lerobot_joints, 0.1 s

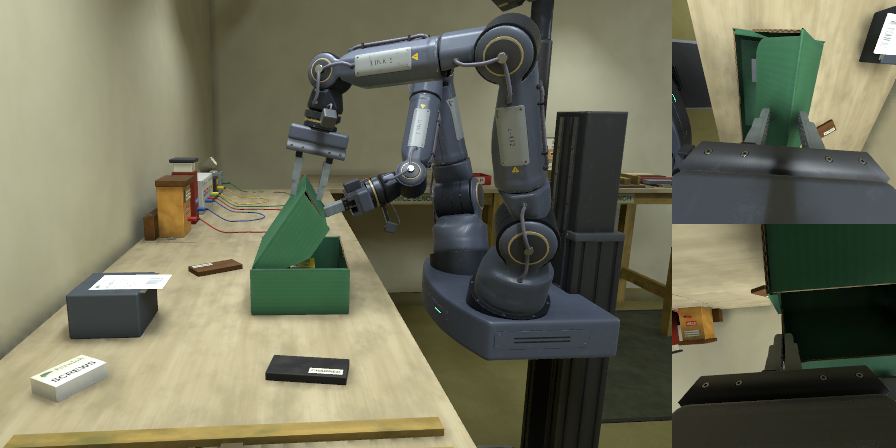R joints -55 28 -6 133 -115 59 141, 439 -17 137, 93 0 -36, 0 100 -1, 2. L joints -18 17 10 89 -27 74 -58, 466 121 209, 20 0 -98, 98 -2 20, 39. Torso joints 454. Base. Camera 498 1118 351, -9 -98 -20, -100 9 1
{"right_j1.pos": -54.7, "right_j2.pos": 28.0, "right_j3.pos": -6.1, "right_j4.pos": 132.8, "right_j5.pos": -115.2, "right_j6.pos": 58.6, "right_j7.pos": 141.1, "right_grip.pos": 2, "left_j1.pos": -17.6, "left_j2.pos": 17.3, "left_j3.pos": 10.2, "left_j4.pos": 88.7, "left_j5.pos": -26.9, "left_j6.pos": 74.5, "left_j7.pos": -58.5, "left_grip.pos": 35, "t1.pos": 454.2, "forward.pos": 0.0, "left.pos": 0.0, "turn_left.pos": 0.0}

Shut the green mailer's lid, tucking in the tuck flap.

{"right_j1.pos": -54.7, "right_j2.pos": 27.6, "right_j3.pos": -6.0, "right_j4.pos": 133.0, "right_j5.pos": -115.4, "right_j6.pos": 58.2, "right_j7.pos": 141.2, "right_grip.pos": 0, "left_j1.pos": -17.0, "left_j2.pos": 18.2, "left_j3.pos": 9.7, "left_j4.pos": 89.9, "left_j5.pos": -27.8, "left_j6.pos": 71.1, "left_j7.pos": -58.2, "left_grip.pos": 34, "t1.pos": 453.9, "forward.pos": -0.1, "left.pos": 0.1, "turn_left.pos": 0.0}
